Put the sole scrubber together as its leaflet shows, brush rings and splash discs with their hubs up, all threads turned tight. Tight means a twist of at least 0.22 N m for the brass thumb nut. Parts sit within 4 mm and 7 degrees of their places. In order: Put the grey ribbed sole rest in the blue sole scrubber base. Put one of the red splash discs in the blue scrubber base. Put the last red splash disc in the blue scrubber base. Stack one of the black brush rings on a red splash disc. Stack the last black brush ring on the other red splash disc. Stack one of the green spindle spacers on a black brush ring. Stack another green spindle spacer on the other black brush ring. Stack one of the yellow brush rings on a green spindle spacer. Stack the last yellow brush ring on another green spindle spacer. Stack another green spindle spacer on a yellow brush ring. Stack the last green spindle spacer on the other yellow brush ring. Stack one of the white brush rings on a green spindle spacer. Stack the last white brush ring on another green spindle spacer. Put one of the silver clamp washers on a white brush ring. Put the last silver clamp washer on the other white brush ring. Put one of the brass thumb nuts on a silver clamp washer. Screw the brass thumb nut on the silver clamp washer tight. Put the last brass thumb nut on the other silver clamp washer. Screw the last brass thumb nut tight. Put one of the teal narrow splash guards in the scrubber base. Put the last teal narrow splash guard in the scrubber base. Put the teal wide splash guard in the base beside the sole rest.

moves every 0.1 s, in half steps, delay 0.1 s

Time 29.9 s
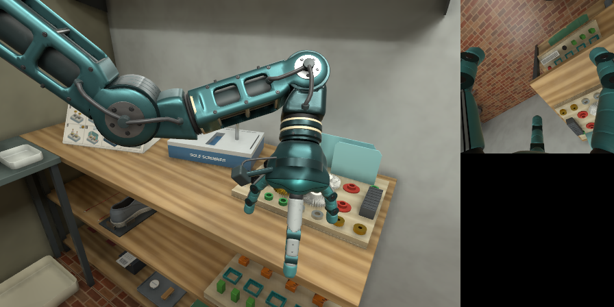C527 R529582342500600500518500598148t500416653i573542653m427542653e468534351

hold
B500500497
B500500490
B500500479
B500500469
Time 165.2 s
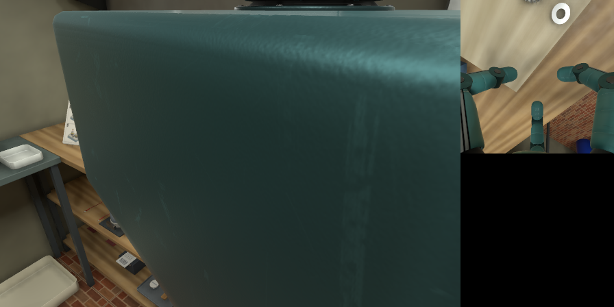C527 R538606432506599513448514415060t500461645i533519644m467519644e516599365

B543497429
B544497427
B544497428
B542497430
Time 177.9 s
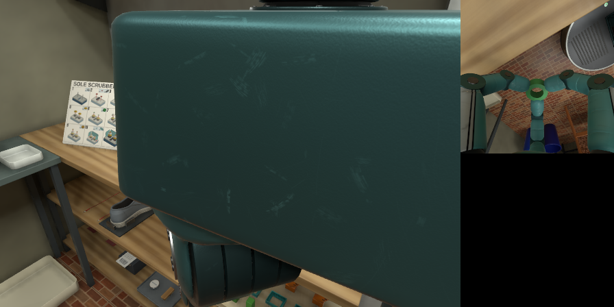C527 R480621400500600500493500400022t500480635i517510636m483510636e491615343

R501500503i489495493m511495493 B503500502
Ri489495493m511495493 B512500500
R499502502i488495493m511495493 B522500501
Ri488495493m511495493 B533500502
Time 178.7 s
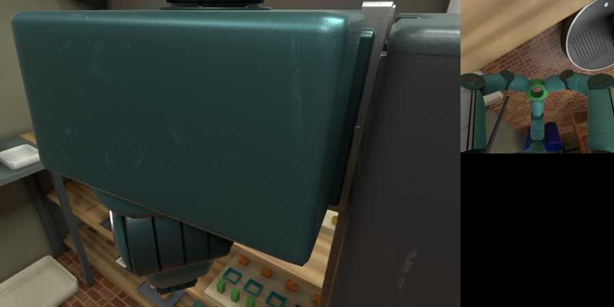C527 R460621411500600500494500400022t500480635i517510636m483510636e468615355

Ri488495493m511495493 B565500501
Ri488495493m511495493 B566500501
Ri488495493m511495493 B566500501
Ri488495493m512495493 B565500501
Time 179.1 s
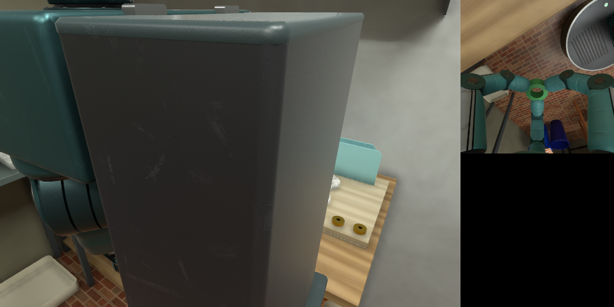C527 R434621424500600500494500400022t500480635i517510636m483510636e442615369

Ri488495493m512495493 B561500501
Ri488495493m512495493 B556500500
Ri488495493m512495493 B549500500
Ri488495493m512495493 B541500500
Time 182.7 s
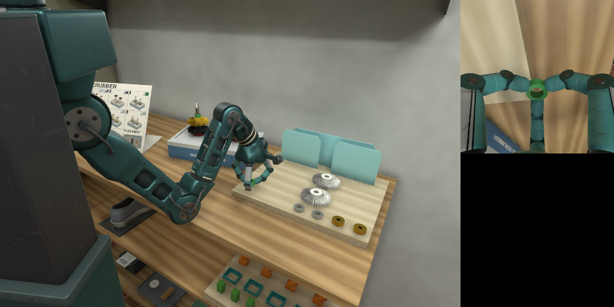C527 R525621430500600500403500476022t500480635i517510636m483510636e476615401

Ri488496493m512496493 B510499433
Ri488496493m512496493 B510499437
Ri488496493m512496493 B509499441
R499500502i488496493m512496493 B508499447
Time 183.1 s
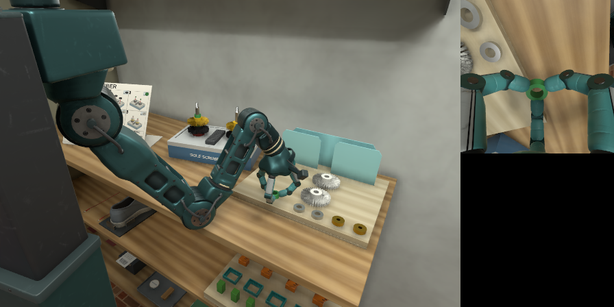C527 R539621414500600500400500496022t500480635i517510636m483510636e485615396

Ri488496493m512496493 B508499452
Ri488496493m512496493 B507499457
Ri488496493m512496493 B506499462
Ri488496493m512496493 B505499468
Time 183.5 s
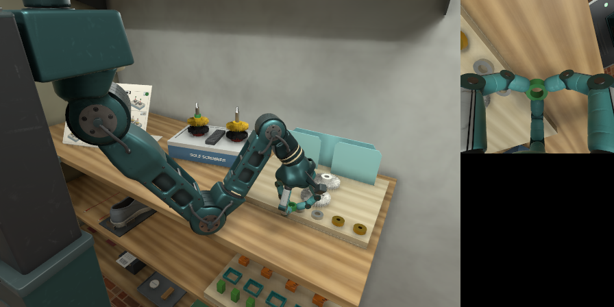C527 R547621401500600500401500510022t500480635i517510636m483510636e491615392

Ri488496493m512496493 B504499475
R499498502i488496493m512496493 B503499481
Ri488496493m512496493 B502499486
R499500502i488496493m512496493 B501499492
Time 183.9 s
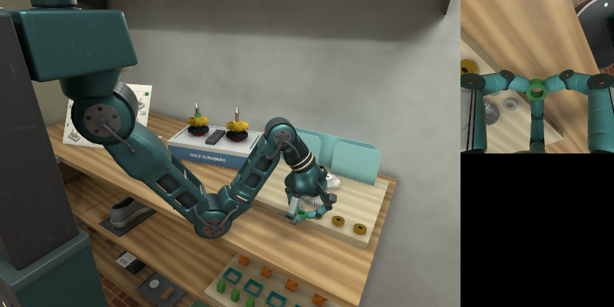C527 R551621394500600500401500517022t500480635i517510636m483510636e493615389

Ri488496493m512496493
Ri488496493m512496493
Ri488496493m512496493
Ri488496493m512496493
Ri488496493m512496493
Ri488496493m512496493
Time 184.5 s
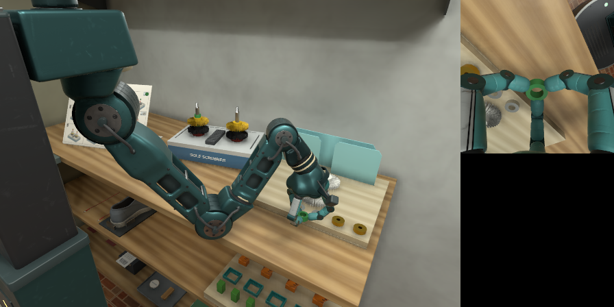C527 R551621394500600500402500518022t500480635i517510636m483510636e493615389

Ri488496493m512496493
Ri488497493m512496493
Ri488497493m512496493
Ri488497493m512496493
R498498512500498500500i488497493m512496493 B500500500
R495496537501492498500i488497493m512496493
R490492562499486496500i488497493m512496493
R486490586499482496500i488497493m512496493
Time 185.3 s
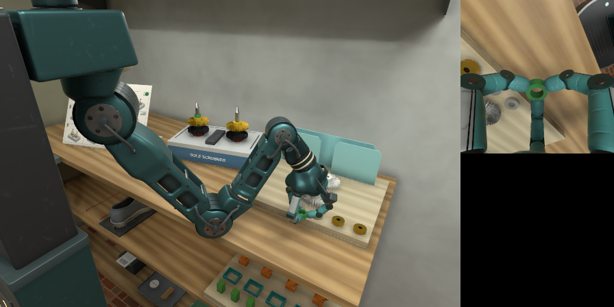C527 R550620399501600500401501514022t500480635i517510636m483510636e493615393

R483486600501480496500i488497493m512496493
R481482606501480496500i488497493m512496493
R480480603501480496500t500505497i488497493m512496493
R478476603499478496500i488497493m512496493
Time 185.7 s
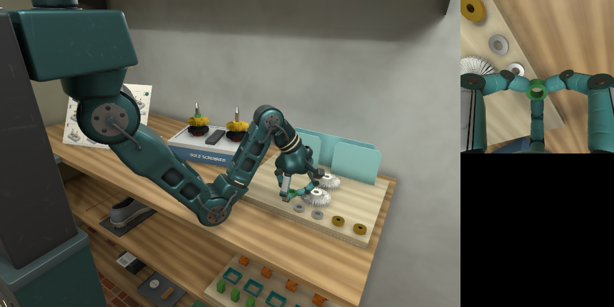C527 R547617421504600500400504499022t500480635i517510636m483510636e492613404

R476474602499478497500i488497493m512496493
R474472601501478498500i488497493m513496493
R473470601501478498500i488497493m513496493
R471466598500478500500i488497493m513496493
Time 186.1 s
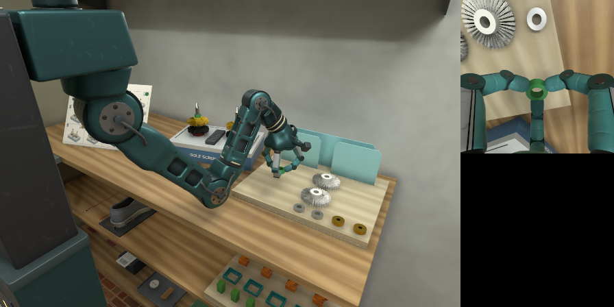C527 R542611443507600500402507482022t500480635i517510636m483510636e490607417

R470464596500478500500i488497493m513496493
R468462595500480500500i488497493m513496493
R464460593499480502500i488497493m513496492
R463458593499482502500i488497493m512496492
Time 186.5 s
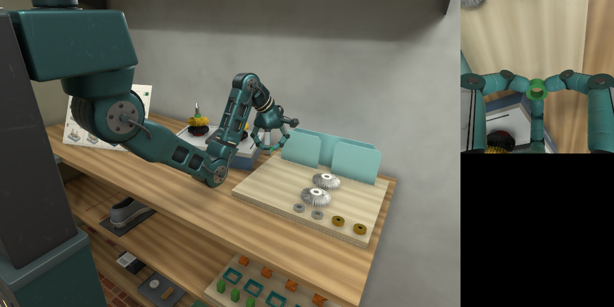C527 R535603465506600500406506467022t500480635i517510636m483510636e489598431

R461458590499482502500i488497493m512496492
R461456590501482503500i488497493m512496492
R459456590501482503500i488497493m512496493
R458454587501482503500i488497493m513496493
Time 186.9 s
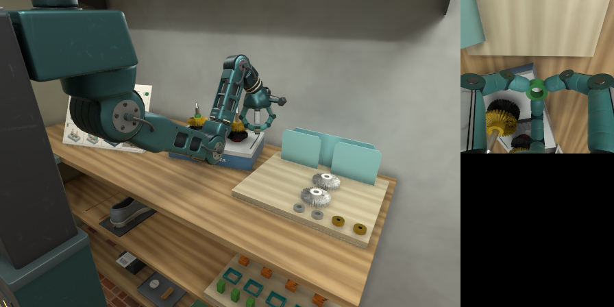C527 R527594485504600500411504454022t500480635i517510636m483510636e486586444

R458456587501482503500i488497493m513496493
R459456590501482503500i488497493m513496492
R461464590501482504500i488497493m513496492
R465478592501482504500i488497493m513496492
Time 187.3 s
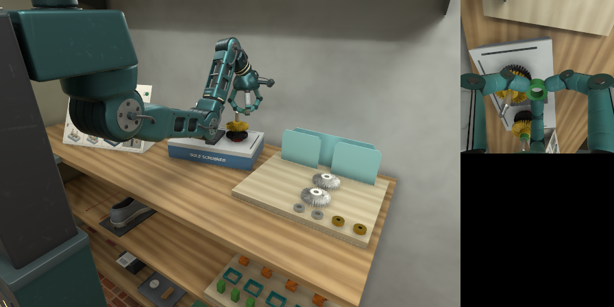C527 R517584505502600500419502442022t500480635i517510636m483510636e481571454

R474494580501484503500i488497493m513496492
R483506560502488501500i488497493m513496492
R492510535502494501500i488497493m513496492
Ri488497493m513496492
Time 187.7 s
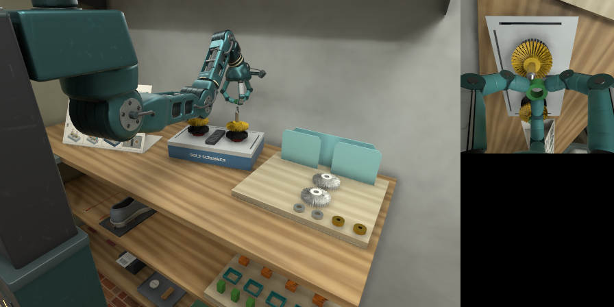C527 R512583520500600499425499433022t500480635i517510636m483510636e478561458

Ri488497493m513496492
R503500499503500499500i488497493m513497492
Ri488497493m513497492
Ri488497493m513497492
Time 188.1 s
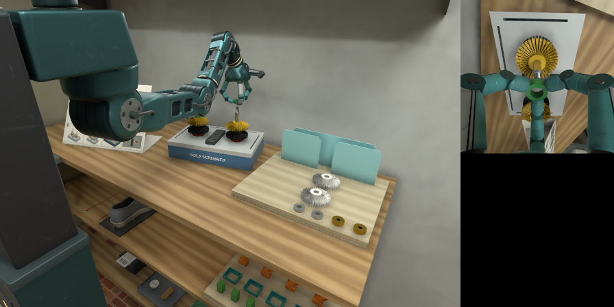C527 R512583521500600500426500433022t500480635i517510636m483510636e478562458

R503506499i488497493m513496492
R505516498i487497493m513496492
R505526498i487497493m513496492
R502530501i487497493m513497492
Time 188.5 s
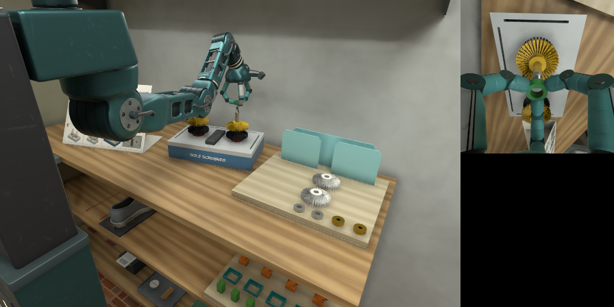C527 R513586521500600500426500433022t500480635i517510636m483510636e478564457

R499532502i487497493m513497492
R498534499i487497493m513497492
R500538500i487497493m513497492
R500548500i487497493m512497493
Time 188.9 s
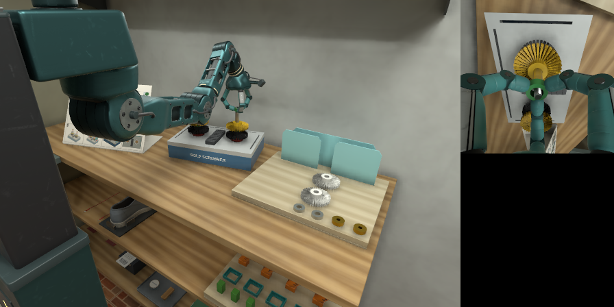C527 R512593521500600501426501433022t500480635i517510635m483510635e478569456

R502554501t500506497i487497493m513496493
R504538501i487497493m513496493
R503522499t500503499i493498497m507498497
R503508499500500500500t500499500i499500500m501500500
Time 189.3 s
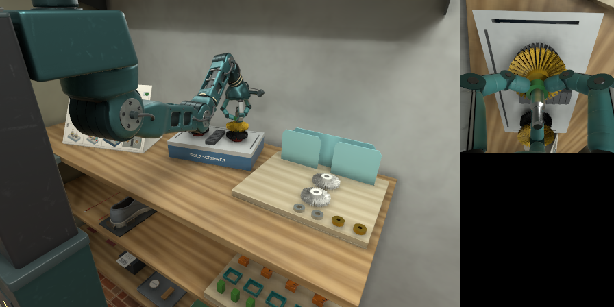C527 R512602521500600500426500433022t500481634i516509635m483510635e477574454

Ri501500500m499500500
Rt500498500i501501500
Rt500498500i502501499m499501499
Rt500497500i502501499m498501499
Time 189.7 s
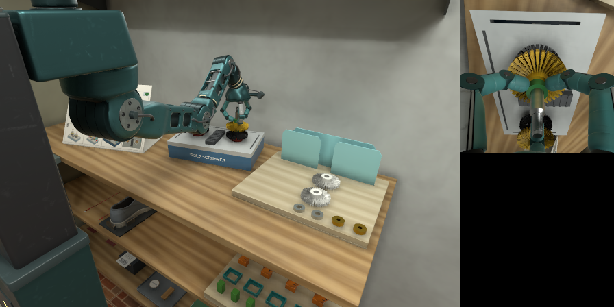C527 R513603521500600500426500433026t500479635i518510636m481511636e477574454

R500500500t500495501i505503500m496502500
Rm495503500
Rt500496501m497502501
hold
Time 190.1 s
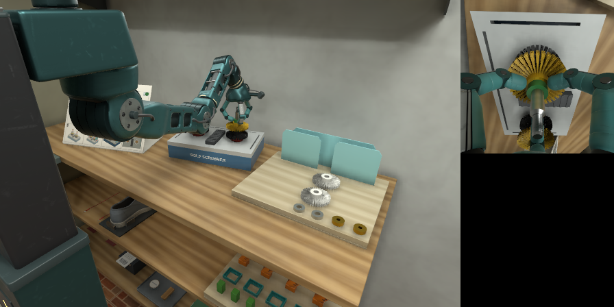C527 R513603521500600500426500433035t500474636i522513636m477513636e477574454

hold
hold
hold
R500476500t500496500i504502500m497502500
R500448500
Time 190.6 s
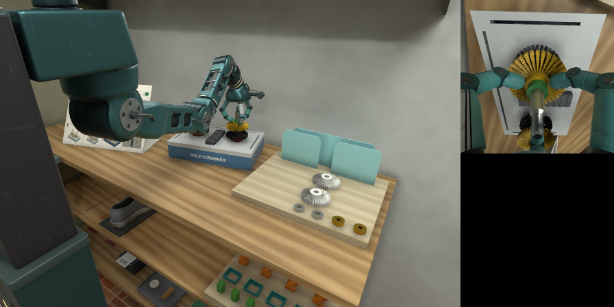C527 R513601521500600500426500433039t500472636i524514636m476514636e477573455

R500424500
R501416498
R511428493
R526452486497500501500
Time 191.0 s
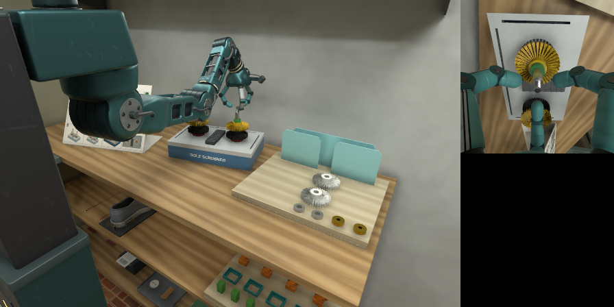C527 R514584520500600500426500433045t500469636i527515636m473516637e479563457

R552478472497502503500
R578496460494504504500
R592508452494506504500
R597514450494508504500
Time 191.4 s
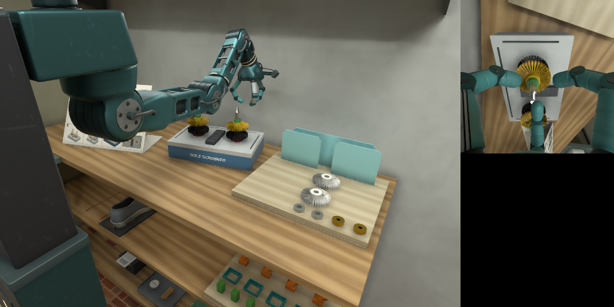C527 R529582512497600496424496435046t500469636i527515636m473516637e489558454

R594520451494510504500
R594524451495512502500
R591526448497514503500
R588526444497516501500
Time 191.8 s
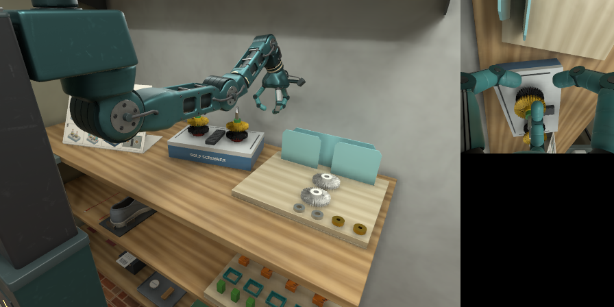C527 R549588501493600493419490443046t500469636i527515636m473516637e500552447

R584526439498516499500
R580530431498516499500
R575532427500516500500
R569532425501518498500
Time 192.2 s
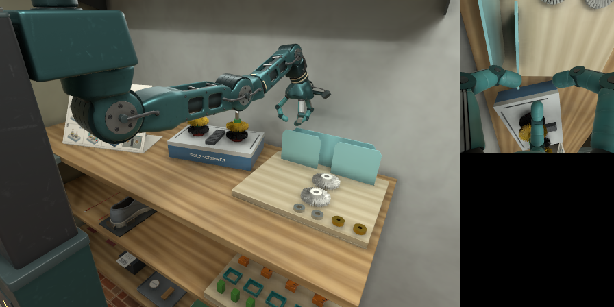C527 R567594486492599493412489453046t500469636i527515636m473516637e509552438

R559536419501520496500
R547542415503520492500
R534556417505518493500
R527566425506514494500
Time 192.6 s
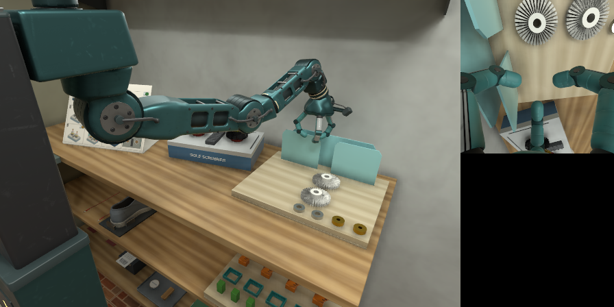C527 R578604468495600496406494467046t500469636i527515636m473516637e513568428

R536574447505510493500
R545576469505506493500
R541562487
R531544496501502496500
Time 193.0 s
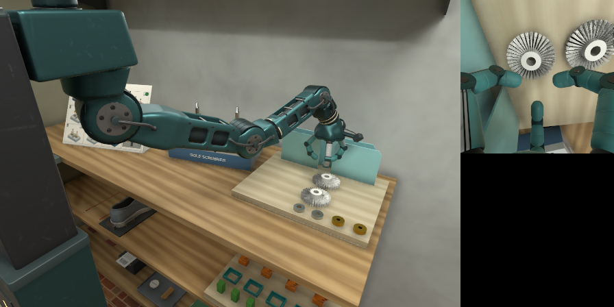C527 R586619459498600500404498471046t500469636i527516636m473516637e515576421

R516520502
hold
hold
hold
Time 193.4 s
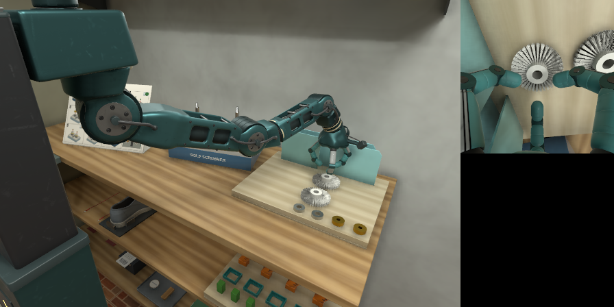C527 R588622459500600500404500472046t500469636i527516636m473516637e515575421

R500516500
R502532501
R500538500
R500534500
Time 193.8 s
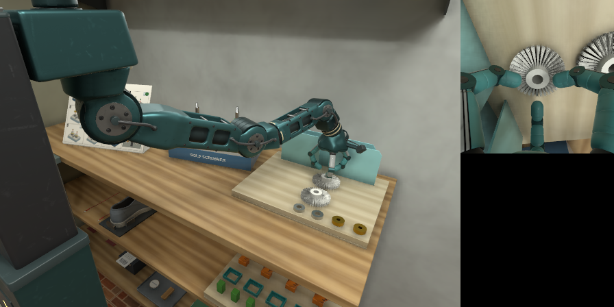C527 R588627459500600500404500472046t500469636i527516636m473516637e515576421

R500530500
R500520500
R500512500
hold
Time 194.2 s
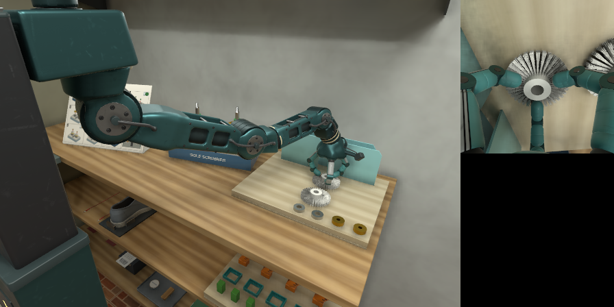C527 R588632459500600500404500472046t500469636i527516636m473516637e515577421

hold
Rt500501500i498499500m502499500
Rt500507500i496498500m504497500
Rt500509500
Rt500505500i496498500m504497500
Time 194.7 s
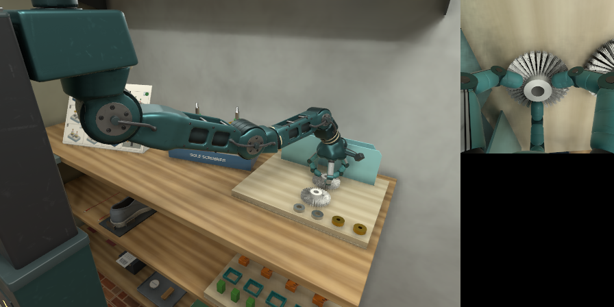C527 R588632459500600500404500472038t500474636i524514636m476514637e515577421

Rt500503500i496498500m504497500
Rt500502500i496498500m504498500
Ri500500501
Rt500502498i494497496m506496496
Rt500506495i488493491m512493491
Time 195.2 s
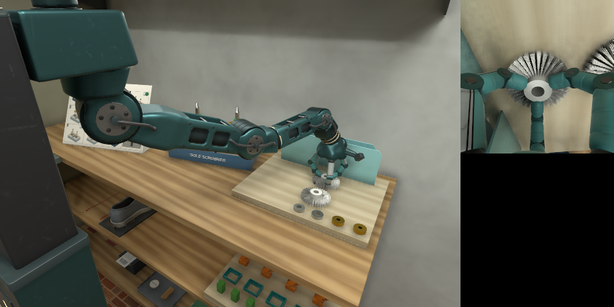C527 R588632459500600500404500472032t500477636i522513637m479512637e515577421

Rt500508494i484491489m515491489
Ri487492492m513493491
Rt500506497m513493492
Ri488493493m512493492
Rm512493493
